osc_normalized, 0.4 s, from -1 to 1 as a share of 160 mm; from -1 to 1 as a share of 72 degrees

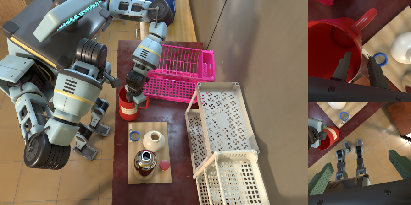R 320 -176 485, 0 0 -100, 0 -100 0, 110. L 383 8 170, 0 1 -100, 86 -52 -1, 34. Base. Camera 624 -563 1211, -13 51 -85, 92 38 9

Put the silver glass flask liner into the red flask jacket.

[0.000, 0.000, 0.000, 0.000, 0.000, 0.000, -1.00, -0.001, -0.001, 0.167, 0.000, 0.000, 0.000, -0.34, 0.000, 0.000, 0.000]
